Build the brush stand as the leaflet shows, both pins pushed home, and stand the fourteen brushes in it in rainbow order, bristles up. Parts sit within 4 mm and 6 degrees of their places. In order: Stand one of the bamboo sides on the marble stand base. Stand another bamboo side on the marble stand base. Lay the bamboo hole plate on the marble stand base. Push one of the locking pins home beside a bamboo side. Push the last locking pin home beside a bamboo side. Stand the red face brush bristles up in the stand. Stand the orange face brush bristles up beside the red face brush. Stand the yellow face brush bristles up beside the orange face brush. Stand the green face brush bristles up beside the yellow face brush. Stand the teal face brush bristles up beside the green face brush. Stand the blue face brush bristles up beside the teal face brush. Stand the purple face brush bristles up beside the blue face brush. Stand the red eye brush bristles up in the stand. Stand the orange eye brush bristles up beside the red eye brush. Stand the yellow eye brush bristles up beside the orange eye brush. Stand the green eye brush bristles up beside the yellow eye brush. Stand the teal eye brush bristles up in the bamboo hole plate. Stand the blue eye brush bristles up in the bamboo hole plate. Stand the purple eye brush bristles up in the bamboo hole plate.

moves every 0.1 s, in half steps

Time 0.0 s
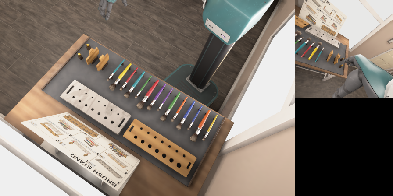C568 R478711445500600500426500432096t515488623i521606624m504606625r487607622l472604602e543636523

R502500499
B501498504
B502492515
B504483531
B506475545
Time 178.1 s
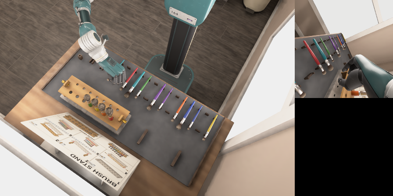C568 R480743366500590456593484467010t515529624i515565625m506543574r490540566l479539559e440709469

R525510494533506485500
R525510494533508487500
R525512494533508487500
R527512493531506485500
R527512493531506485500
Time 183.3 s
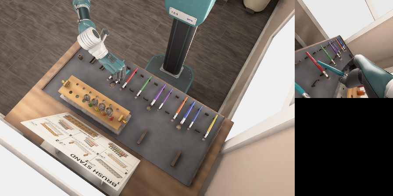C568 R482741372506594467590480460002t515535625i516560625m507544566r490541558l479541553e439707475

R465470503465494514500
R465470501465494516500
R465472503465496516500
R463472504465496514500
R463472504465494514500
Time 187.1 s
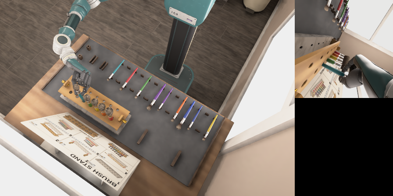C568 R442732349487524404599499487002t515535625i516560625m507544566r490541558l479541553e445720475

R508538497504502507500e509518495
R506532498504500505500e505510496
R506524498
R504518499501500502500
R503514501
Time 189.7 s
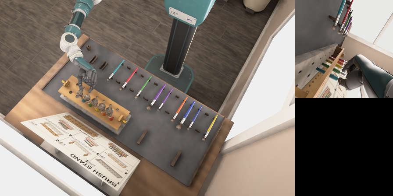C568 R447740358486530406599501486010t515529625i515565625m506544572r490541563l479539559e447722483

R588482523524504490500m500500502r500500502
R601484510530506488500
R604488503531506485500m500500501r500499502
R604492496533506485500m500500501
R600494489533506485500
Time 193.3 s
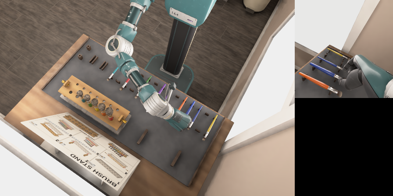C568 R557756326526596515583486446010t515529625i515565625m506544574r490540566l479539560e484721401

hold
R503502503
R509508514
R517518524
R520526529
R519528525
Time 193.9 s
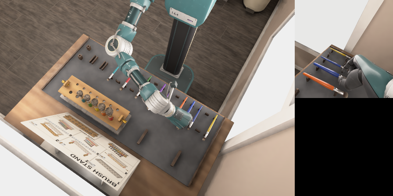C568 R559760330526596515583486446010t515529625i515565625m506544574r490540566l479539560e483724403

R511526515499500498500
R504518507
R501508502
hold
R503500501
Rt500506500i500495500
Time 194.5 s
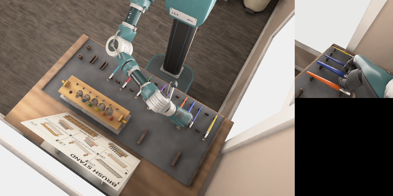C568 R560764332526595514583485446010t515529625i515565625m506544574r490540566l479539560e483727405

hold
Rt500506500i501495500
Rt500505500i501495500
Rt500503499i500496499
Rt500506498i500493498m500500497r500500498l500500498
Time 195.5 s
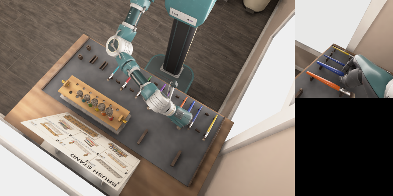C568 R560764332526595514583485446001t515535625i516559626m507544569r491540562l479540556e483727405

R501490502
R501472502m500500497r499501498l500501498
R485456507495500504500
R460448520487500506500e450474515
R434448531478498510500
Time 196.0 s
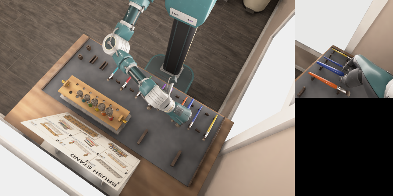C568 R558757333525596512583485446001t515535625i516559626m507544566r490541559l479541554e478723406

R416460539473496513500
R409468543471496514500
R407470544469498515500
R409472543469496515500
R408472542469496515500
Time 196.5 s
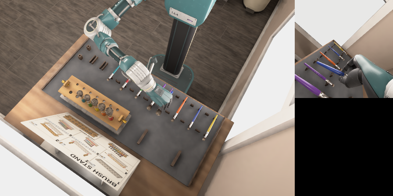C568 R534747343513598486586482453001t515535625i516559626m507544566r490541559l479541553e457720425

R408474542469496515500
R407474544471496514500e445476594
R409472543471496514500
R408472542470496517500
R408474542469496515500
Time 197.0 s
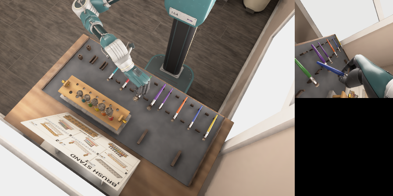C568 R505738354500590455591481462001t515535625i516559626m507544566r490541559l479541553e443714451

R408474542469496515500
R408476542469496515500
R408476540469496515500
R408474540469496515500
R408474540469496515500
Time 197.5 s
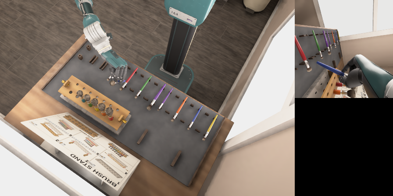C568 R478731364491572431594484470001t515535625i516559626m507544566r490541559l479541553e439706480

R410476539469496515500
R410476539469496515500
R408476533467496515500e513456563
R405476519465496516500
R410482490467496515500e508530504
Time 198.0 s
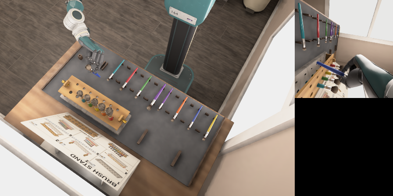C568 R452723373484547413597489477001t515535625i516559626m507544566r490541559l479541553e442695499

R422492457471496514500e506590462
R437500439475498513500
R454502438480498509500
R470502449485498507500
R482502464491500505500
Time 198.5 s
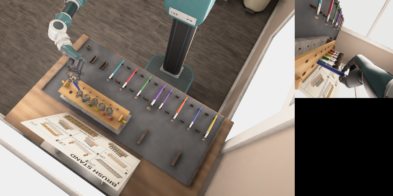C568 R436722360484527405598494481001t515535625i516559626m507544566r490541559l479541553e444715484

R488500477
R493500485
R497498491
hold
hold
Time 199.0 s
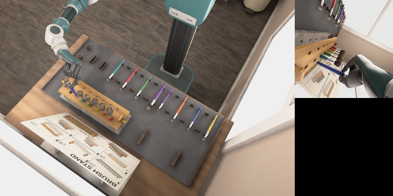C568 R433723355483524405598495481001t515535625i516559626m507544566r490541559l479541553e444718479

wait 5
R504498501
Rt502508498r500501499
hold
hold
R507502502499500503500
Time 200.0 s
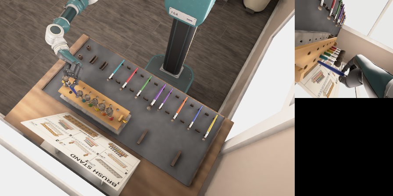C568 R433723355483524405598495481001t516535625i516559626m507544566r490542558l479541553e444718479

R509508501
R506510500
R504512499
R504512501
R504510501
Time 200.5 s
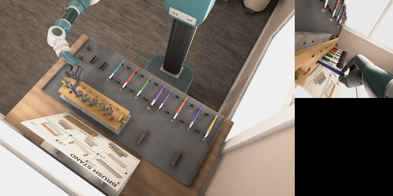C568 R434726355483524404598496481001t516535625i516559626m507544566r490542558l479541553e445719480

hold
hold
R503500501
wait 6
R504494501
R503488501
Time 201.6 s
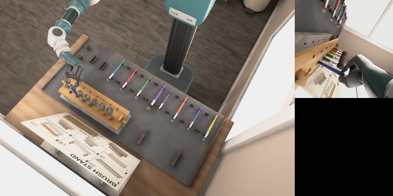C568 R434726355483524404598496481001t516535625i516559626m507544566r490542558l479541553e445720480

R503486501
R503488501
R503490501
R503492501
R503494501e498494501
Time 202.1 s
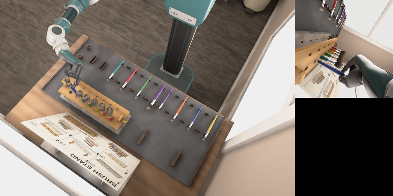C568 R434724355483524404598496481001t516535625i516559626m507544566r490542558l479541553e444719480

Re498494501
hold
hold
Rt500508498i501492498
hold
hold
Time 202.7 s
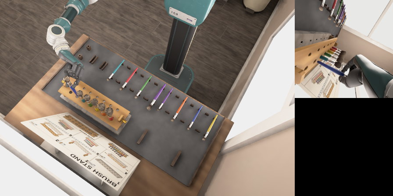C568 R434724355483524404598496481001t516535625i516559626m507544566r490542558l479541553e444718480

hold
R504502501497500505500
R504506501497500510500
R502508499
R502508499
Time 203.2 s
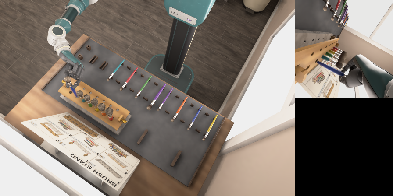C568 R434725355482522404598499481001t515535625i516559626m507544566r490542558l479541553e444719480

R504512501
R504512501
R503508501
hold
hold
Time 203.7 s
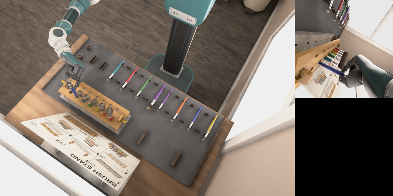C568 R434728355482522404598500481001t515535625i516559626m507544566r490542558l479541553e445720480

hold
R504506499
R506514498499500498500
R506528498500500500500e515530493
R506538498501500504500
R508540497504500505500
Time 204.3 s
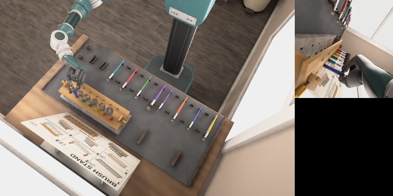C568 R434732354482522404598499481001t515535625i516559626m507544566r490542558l479541553e447725479

R506532498504500505500
R504524501
R504518501501500502500
R503514501
R503512501
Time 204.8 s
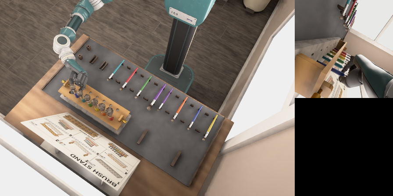C568 R435740354481523405598503481001t515535625i516559626m507544566r490542558l479541553e449727478

R503508501
R502506499
hold
hold
hold
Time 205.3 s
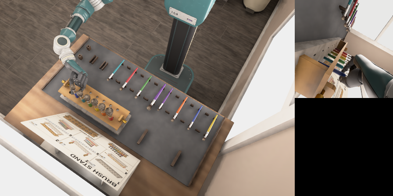C568 R435741354481523405598503482001t514535625i516559626m507544566r490542558l479541553e449727478

R503496501
R503490501
R504486501
R504484501
R503486501
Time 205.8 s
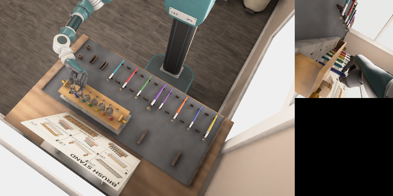C568 R435739354481523405598503481001t515535625i516559626m507544566r490542558l479541553e448727479

R503490501
hold
Rt502508498
hold
hold
hold
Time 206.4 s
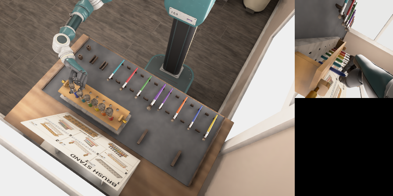C568 R435738354481523405598503482001t515535625i516559626m507544566r490542558l479541553e448726479

R502506499498500501500
R502516499496500501500
R502516499
R503510501
R503508501
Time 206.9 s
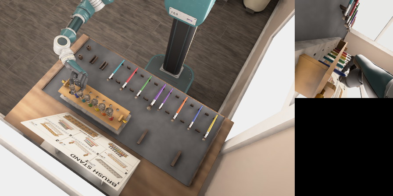C568 R435741354481522404598503482001t515535625i516559626m507544566r490542558l479541553e449728478

R503512501
hold
Rt504508498
hold
hold
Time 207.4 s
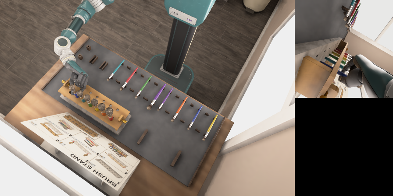C568 R435743354481522404598503481001t516535625i516559626m507544566r490542558l479541553e450729478

R504496501e496492501
R504490501
R503486501
R503486501t500508498
R503488501
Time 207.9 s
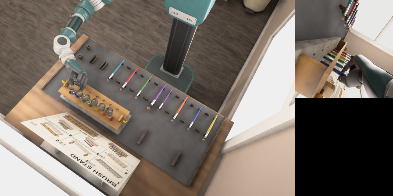C568 R435740354481522404598503481001t517535625i516559626m507544566r490542558l479541553e449727478

R504490501
hold
hold
R502498499
hold
hold
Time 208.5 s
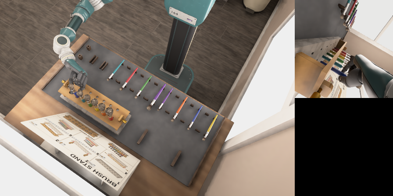C568 R435740354481522404598503481001t517535625i516559626m507544566r490542558l479541553e449727478

hold
R503506503500500506500
R503514503502500512500t499508497
R503514501
R503510501
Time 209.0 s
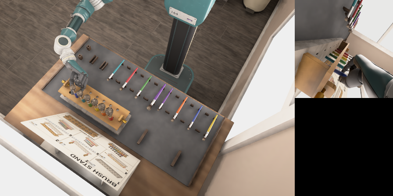C568 R435742354480522404598508482001t516535625i516559626m507544566r490542558l479541553e449727479

R503510501
R503510501
hold
R503506501
Rt503508498
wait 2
R503500501
